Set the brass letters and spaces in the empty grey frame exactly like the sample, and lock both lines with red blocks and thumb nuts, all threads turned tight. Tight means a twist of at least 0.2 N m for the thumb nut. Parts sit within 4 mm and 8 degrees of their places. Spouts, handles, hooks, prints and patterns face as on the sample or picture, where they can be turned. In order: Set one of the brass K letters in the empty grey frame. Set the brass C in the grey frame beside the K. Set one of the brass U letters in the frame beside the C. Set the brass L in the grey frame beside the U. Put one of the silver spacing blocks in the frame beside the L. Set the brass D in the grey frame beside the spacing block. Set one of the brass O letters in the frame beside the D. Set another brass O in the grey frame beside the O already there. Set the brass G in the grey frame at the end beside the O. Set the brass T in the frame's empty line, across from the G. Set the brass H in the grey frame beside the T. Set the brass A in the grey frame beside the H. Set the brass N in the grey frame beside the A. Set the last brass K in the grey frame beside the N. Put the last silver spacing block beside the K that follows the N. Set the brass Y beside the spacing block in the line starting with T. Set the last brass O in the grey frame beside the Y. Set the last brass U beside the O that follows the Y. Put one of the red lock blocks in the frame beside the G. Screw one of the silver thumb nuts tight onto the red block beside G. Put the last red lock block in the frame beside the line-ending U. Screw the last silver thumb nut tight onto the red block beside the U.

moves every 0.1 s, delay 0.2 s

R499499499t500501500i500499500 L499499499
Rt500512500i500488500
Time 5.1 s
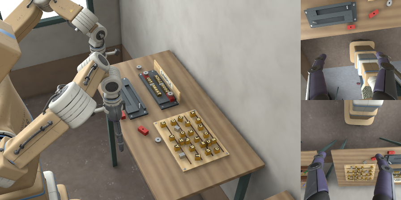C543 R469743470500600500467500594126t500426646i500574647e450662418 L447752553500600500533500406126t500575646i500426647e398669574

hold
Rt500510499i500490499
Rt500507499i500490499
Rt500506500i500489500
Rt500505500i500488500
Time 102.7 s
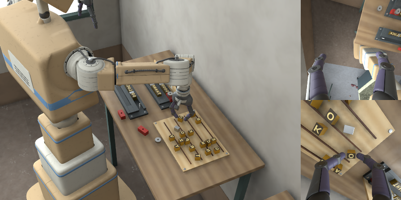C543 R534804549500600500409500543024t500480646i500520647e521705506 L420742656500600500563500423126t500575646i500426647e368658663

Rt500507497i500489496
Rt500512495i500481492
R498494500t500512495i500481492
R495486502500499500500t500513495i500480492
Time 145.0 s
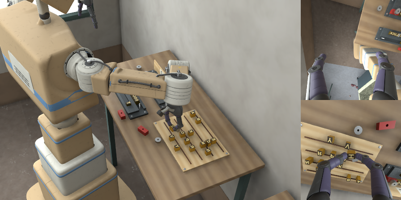C543 R519792528500600500431500573017t500484646i500517646e521699481 L420742656500600500563500423126t500575646i500426647e368658663

R461499538500473501500e501501549
R461499539501472501500
R463499538500473500500t500512495i500483493
R462497538500473500500t500511496i500484494
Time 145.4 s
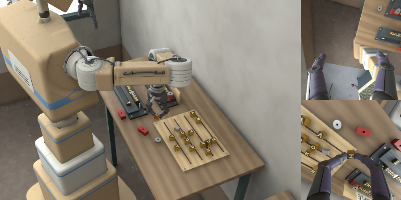C543 R502793545500600500408500538017t500484646i500517646e521699503 L420742656500600500563500423126t500575646i500426647e368658663

R461498539501472501500t500510496
R461499539501472501500i500485494
R462499538501473500500e477499548
R464500537501474500500e474499545
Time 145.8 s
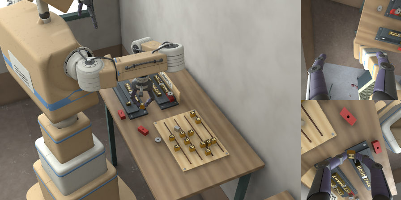C543 R486792562500600499400500498017t500484646i500517646e515700525 L420742657500600500563500423126t500575646i500426647e368658663

R466502534501475500500e472501541
R473507526500481501500
R484514515500488500500
R493516506501494500500
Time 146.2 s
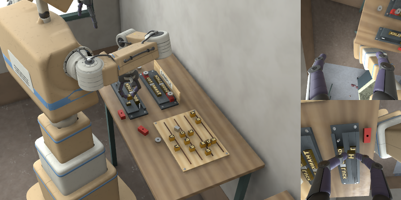C543 R471794577500600499407499464017t500484646i500517646e503700542 L420742657500600500563500423126t500575646i500426647e368658663

R498511501
R500506498
hold
hold
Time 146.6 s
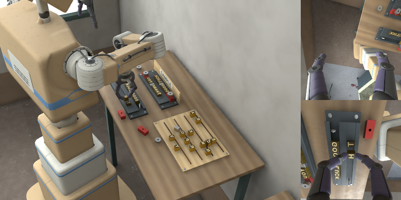C543 R470800578500600500409499458017t500484646i500517646e501704544 L420742657500600500563500423126t500575646i500426647e368658663

R499498499
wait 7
R501499498
R501499497
hold
